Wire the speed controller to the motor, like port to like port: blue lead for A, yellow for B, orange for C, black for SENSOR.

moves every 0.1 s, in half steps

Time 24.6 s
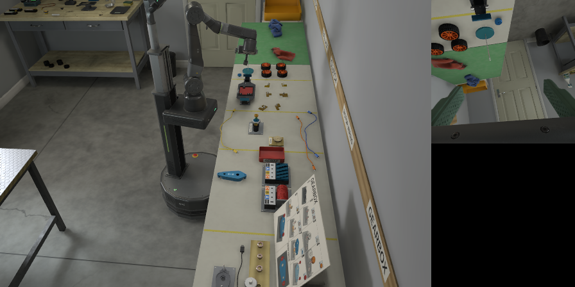C539 R540759803494555583401487502110e466672752

hold
E490498
E466494
E432489
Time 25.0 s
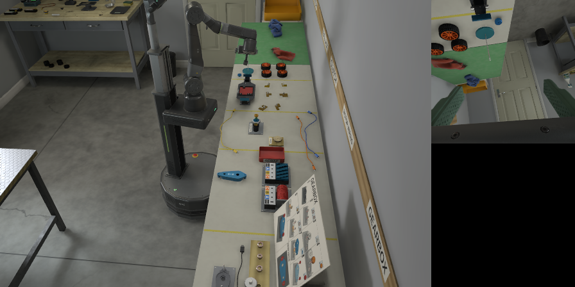C539 R540759803494555583401487502110e466672752

E400484
E378480
E372479
E382481
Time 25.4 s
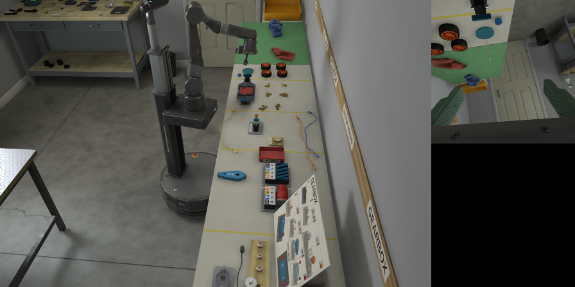C539 R540759803494555583401487502110e466672752

R499500499 E409485
E445491
hold
hold
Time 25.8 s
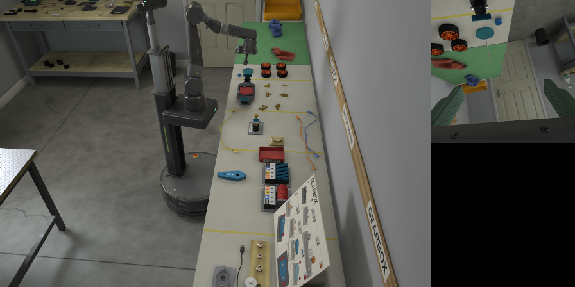C539 R540759803494555583401487502110e466672752

hold
hold
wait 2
R500496500
R500486500e500488500
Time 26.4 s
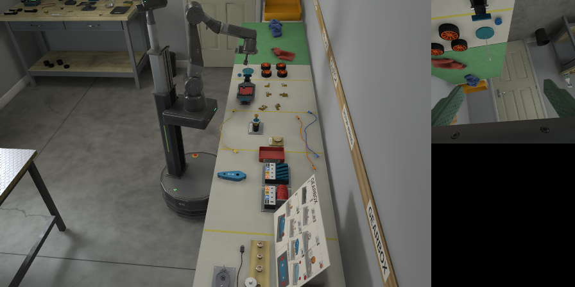C539 R540758803494555583401487502110e466672752

R498472499e500470500
R498458499e500458500
R498454499e498456499
R500458500e500458500
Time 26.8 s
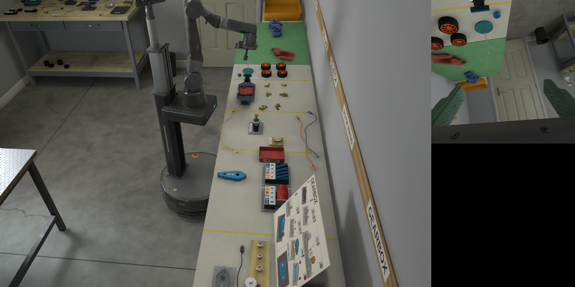C539 R540749803494555583401487502110e466664752

R500472500e504468500
R498488499
R498498499
hold
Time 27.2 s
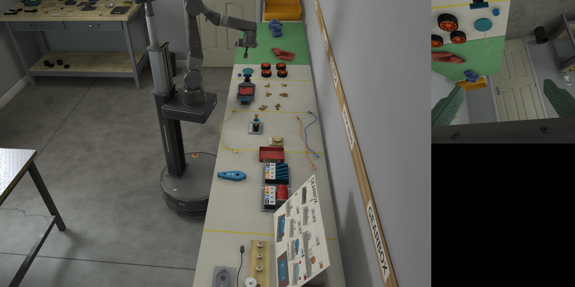C539 R540747803494555583401487502110e466660752

hold
hold
B500497501
B499489502
B498478503
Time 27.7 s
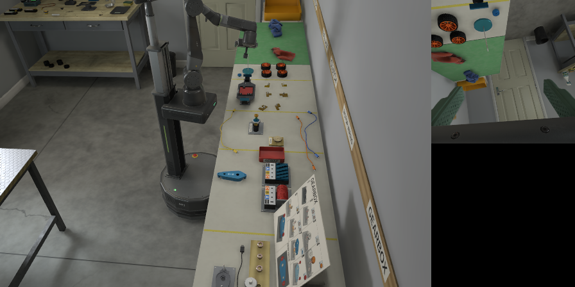C539 R539747803494555583401487502110e466660751

B497467505
B497458507
B496450508
B495444509
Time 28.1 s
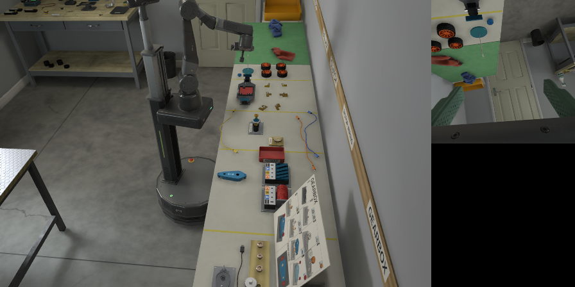C539 R531747788493555583401487500110e459660736

B495438510
B495434510
B495432510
B495431511
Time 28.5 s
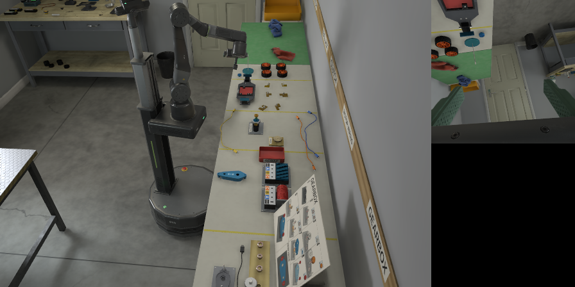C539 R519747765490555583401487497110e448660711

B495432511
B495435511
B495440510
B495445509
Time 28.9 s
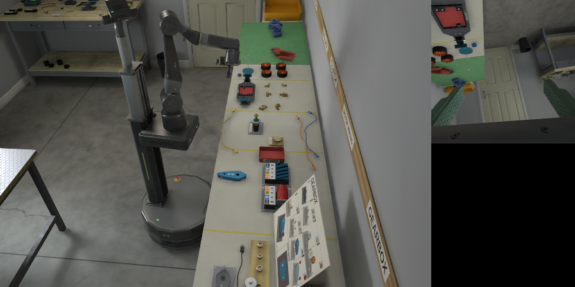C539 R507747742487555583401487493110e438660685

B496452507
B497460506
B497470505
B498480503
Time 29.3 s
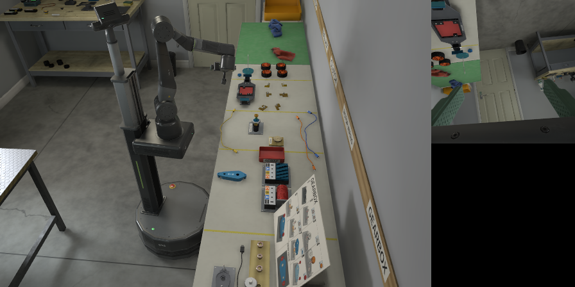C539 R500747727486555583401487492110e432660669

B499490501
B501495501
B503491502
B505481503
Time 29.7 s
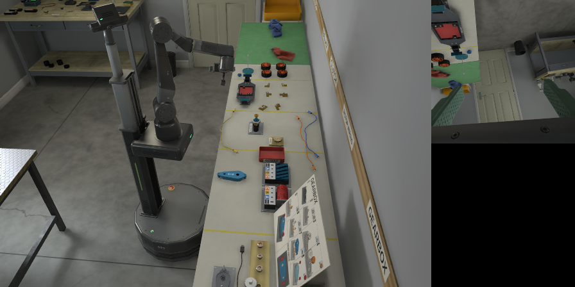C539 R499747725486555582401487491110e432660665

B507470504
B509461506
B511453507
B512447508
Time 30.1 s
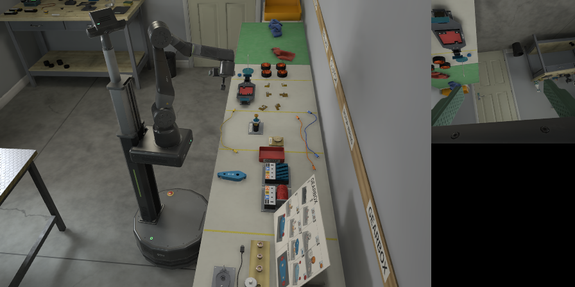C539 R498747709484555582401487490110e431660650

B514442509
B515438510
B516434510
B517432510
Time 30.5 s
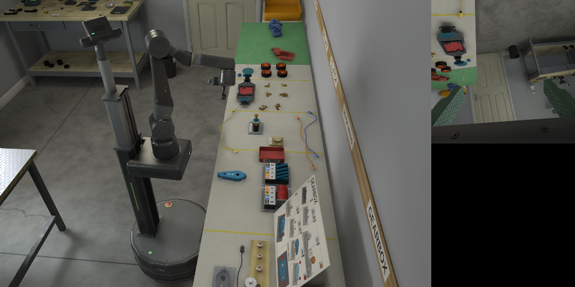C539 R497747685482555582402487487110e432660623

B517432510
B516433510
B516435510
B515439509
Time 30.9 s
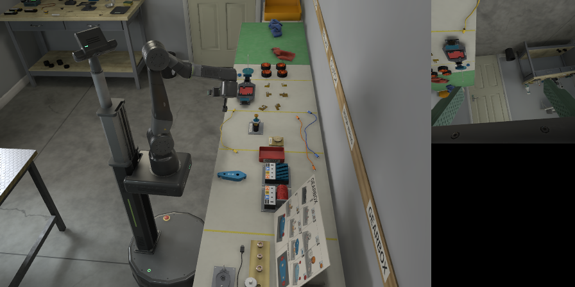C539 R497747658479555581402487484110e434660594

B514444508
B512451507
B510458507
B508465506
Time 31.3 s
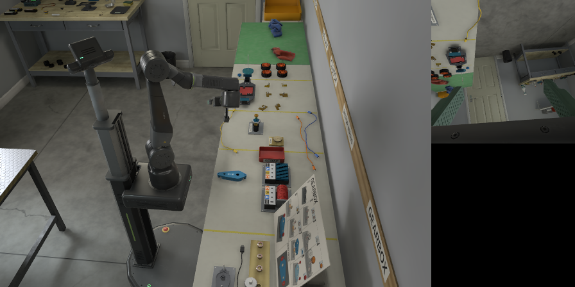C539 R497747637478555581403487482110e436660573

B506474504
B504483502
hold
hold
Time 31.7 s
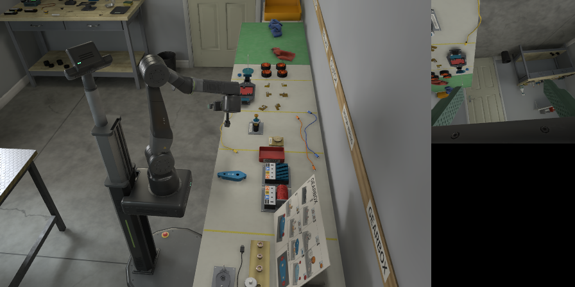C539 R498747629477555580403487481110e436660564

hold
hold
hold
R501508477
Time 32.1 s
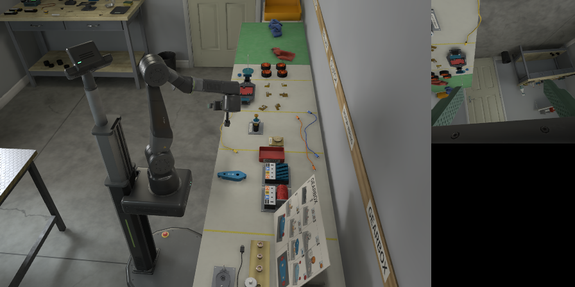C539 R497747630477555580403487481110e436660565

R504518454497500497460
R509530430489502494460
R511540411483504489460
R513548394476506482500
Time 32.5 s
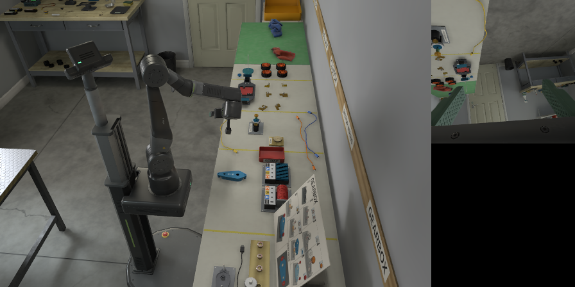C539 R499753617481561577402490483096e436660563

R516554383465506476460
R518556378458508473466
R521556374453508469500
R519556373450508469500
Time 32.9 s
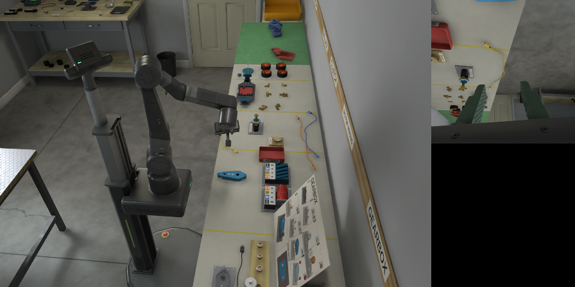C539 R503765591498582558401505489040e430660561

R519554373449508471500
R519552373452508473500
R519552373457508477500
R518550375466506485500
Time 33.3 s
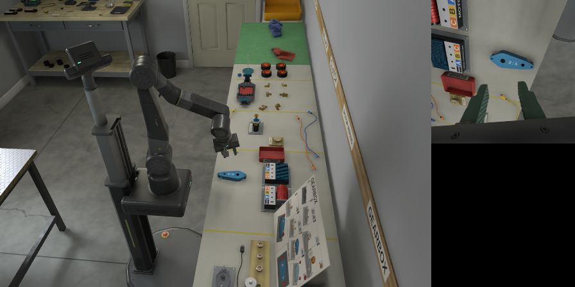C539 R507776564517595528403521490040e428660561

R518550378474504491500
R516550381486500499500
R511550382498498506500
R509550385510498513500
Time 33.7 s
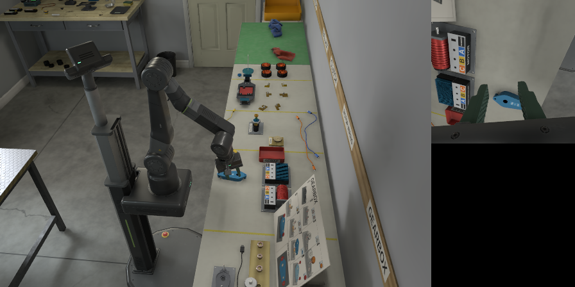C539 R510786539519597518403521489040e443661557

R509548388520498517500
R509548391529496519500
R508546393536494519500
R507544394540494520500
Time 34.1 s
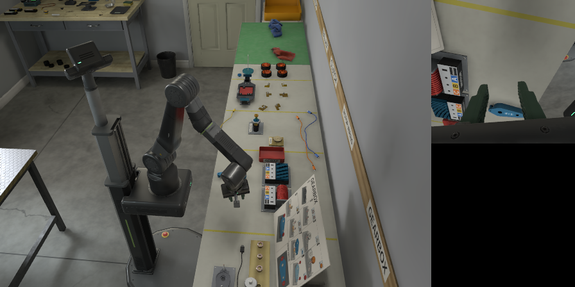C539 R512797516505592538401510489040e467671536

R506542396542496519500
R507542397540496517500
R507542397535496514500
R508540403526498509500
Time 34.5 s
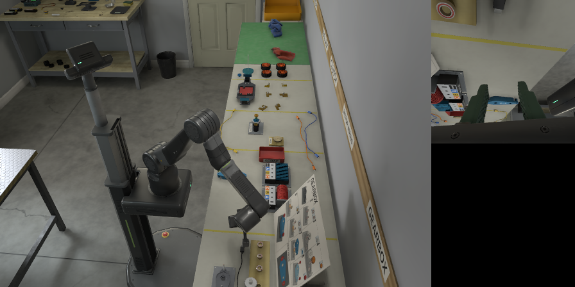C539 R514806492493577563401501487040e483692508

R506536411519500505500
R506530427
R506526440503500500500
R504518454
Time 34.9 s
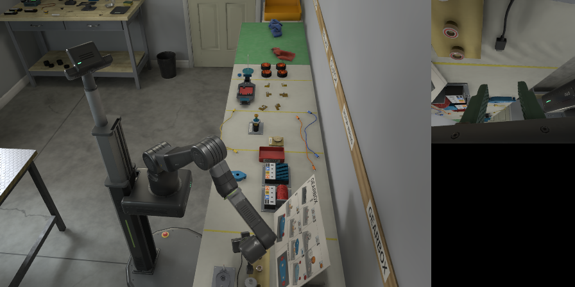C539 R516813475491571570401500487040e486708494

R503512468
R501506486
R500500497
hold
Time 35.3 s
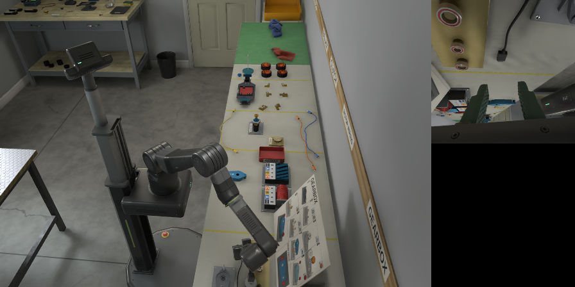C539 R516815471491571570401500487040e487712491

hold
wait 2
R498498506
hold
hold
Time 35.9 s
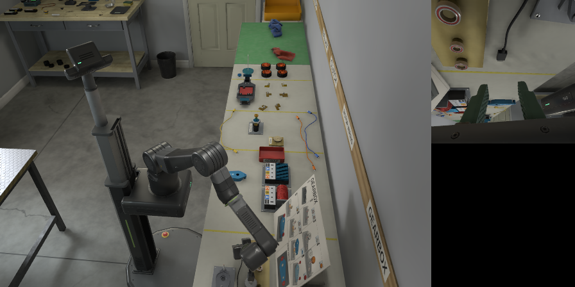C539 R516815471491571570401500487040e487712492

hold
R497514513500502500496
R497532523500506500500
R496548530499508502500
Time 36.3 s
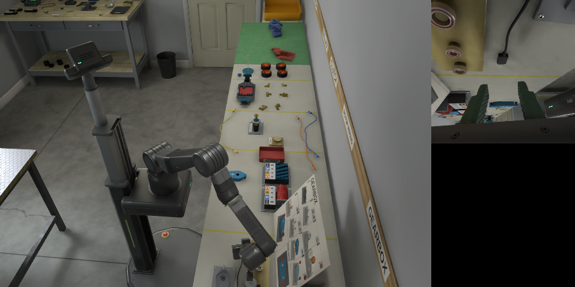C539 R516820474493571570401500490036e487712492

R495554532499510502500
R496554530500508500500
R497548523
R496538517
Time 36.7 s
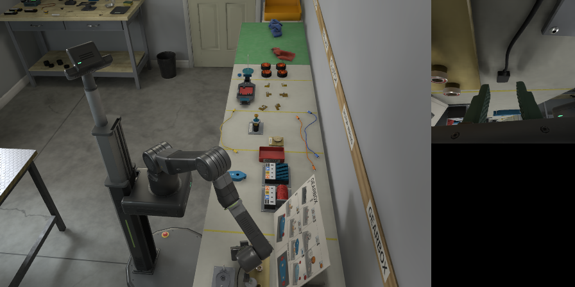C539 R515831480495570571400500494036e490716491

R497524510
R498510506
hold
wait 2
R499500502500502500464
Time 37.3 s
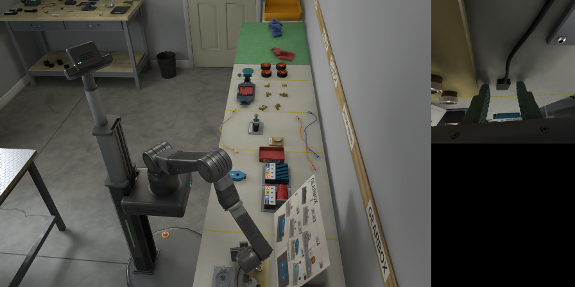C539 R515833480496571571400500494036e491718490

R499502502
R499502502500500500500
hold
hold
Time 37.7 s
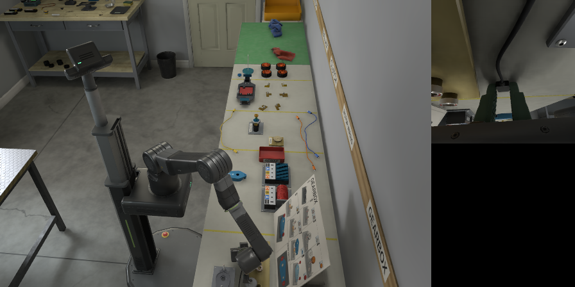C539 R515834480496570571400500494017e491718490

hold
hold
hold
R499476502
R499450502497500500500
